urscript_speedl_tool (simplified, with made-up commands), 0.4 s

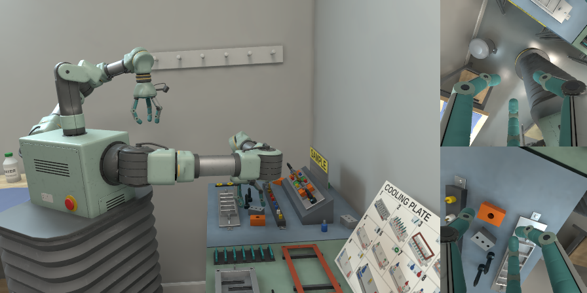R 59 555 1271, 0 100 -1, -99 0 16, 50, tips 0 -76 147, 10 6 146, -10 6 146. L -306 232 1418, 0 100 0, 87 0 -49, 57, tips 0 45 147, 28 -16 147, -28 -16 147. Base. Camera 1502, -1 25 97, 100 6 0

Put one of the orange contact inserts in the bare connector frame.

right: speedl(in_tool([-0.016, -0.019, 0.050, 0.00, 0.00, -0.03]), a=5)
right: rq_move(167)
right: set_thumb([0.000, 0.000, 0.000])
right: set_index([0.000, 0.000, 0.000])
right: set_middle([0.000, 0.000, 0.000])
left: speedl(in_tool([0.000, 0.000, 0.000, 0.00, 0.00, 0.00]), a=5)
left: rq_move(199)
left: set_thumb([0.000, -0.040, 0.000])
left: set_index([-0.010, 0.005, -0.002])
left: set_middle([0.010, 0.005, -0.002])
set_base([0.000, 0.000, 0.000])
